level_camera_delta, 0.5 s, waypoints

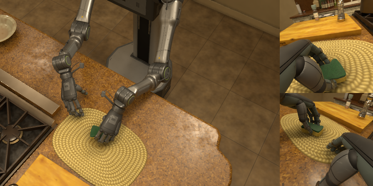R -279 1389 792, 40 91 -10, -8 -7 -99, 114, tips 18 -13 147, 25 124 148, 5 125 149, -14 125 145, -33 123 122. L -180 1381 617, -42 91 -3, 21 13 97, 47, tips 20 -21 149, 25 -85 149, 5 -85 149, -15 -80 145, -33 -81 130. Camera 1414, 1 85 53, 100 -2 0

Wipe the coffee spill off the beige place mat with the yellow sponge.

R500503500502500499500t500500500r498499500 L519503514501500500485t498494499i500503500m500502499r500502500l500500500
